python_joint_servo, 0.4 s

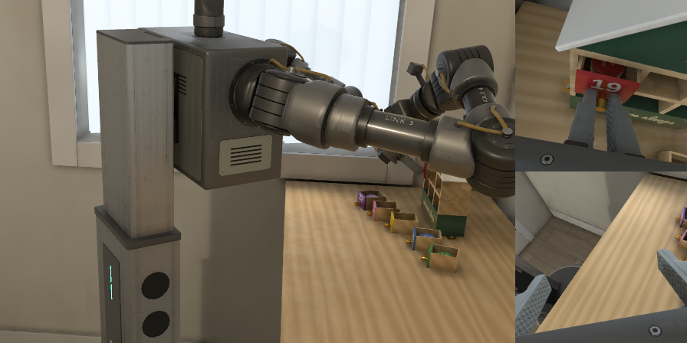R joints 74 59 -49 130 -65 32 -102, 390 -176 330, -10 78 -62, 99 12 -1, 110. L joints 86 18 -112 77 -18 -20 -71, 734 39 127, 65 -43 -62, -55 -83 0, 12. Torso joints 714. Base. Camera -559 -1206 693, 49 81 -32, 86 -51 4
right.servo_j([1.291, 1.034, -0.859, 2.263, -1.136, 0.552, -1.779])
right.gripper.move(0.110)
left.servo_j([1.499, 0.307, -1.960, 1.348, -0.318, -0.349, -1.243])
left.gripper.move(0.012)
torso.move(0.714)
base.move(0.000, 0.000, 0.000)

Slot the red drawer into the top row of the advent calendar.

right.servo_j([1.288, 1.035, -0.862, 2.252, -1.138, 0.557, -1.792])
left.servo_j([1.482, 0.241, -1.953, 1.221, -0.314, -0.293, -1.256])
left.gripper.move(0.000)
